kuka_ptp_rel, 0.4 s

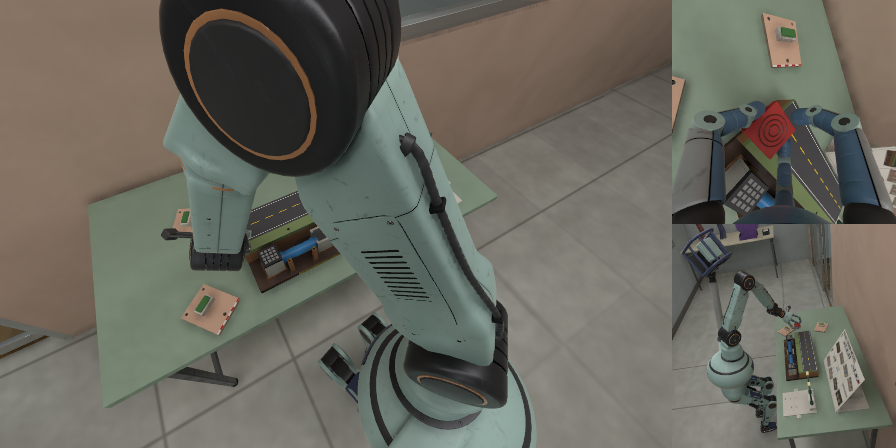R joints -26 19 130 60 -31 29, 474 129 141, 68 -12 -72, 19 -93 33, 42, tips 0 -33 147, 15 9 142, -31 19 146. Torso joints 220. Base. Camera 26 162 704, 40 -37 -84, -68 -73 0

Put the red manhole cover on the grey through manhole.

PTP_REL {A1 -0.09, A2 0.02, A3 -0.02, A4 0.13, A5 -0.07, A6 -0.08}
GRIP(26.8)
SET_base({forward -16.0, left -69.0, turn_left -0.02})
